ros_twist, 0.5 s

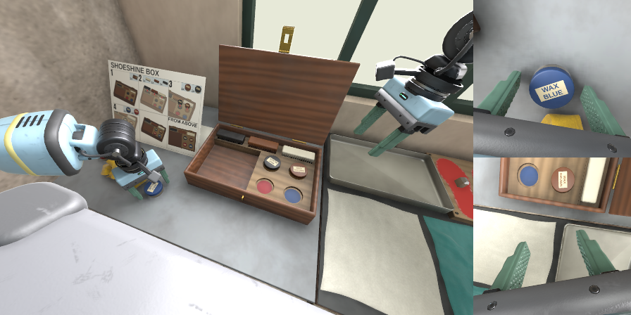R 562 -157 222, -9 22 -97, 93 36 -1, 61. L 363 367 25, 1 0 -100, -87 49 -1, 78. Base. Head 20 50. Camera 187 26 505, 60 22 -77, 34 -94 0

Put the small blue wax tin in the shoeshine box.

right_twist: {linear: {x: 0.000, y: 0.000, z: 0.000}, angular: {x: 0.00, y: 0.00, z: 0.00}}
right_gripper: {position: 0.061}
left_twist: {linear: {x: 0.001, y: 0.000, z: -0.001}, angular: {x: 0.01, y: -0.01, z: 0.00}}
left_gripper: {position: 0.043}
cmd_vel: {linear: {x: 0.000, y: 0.000}, angular: {z: 0.000}}
head: {pan: 0.00, tilt: 0.00}
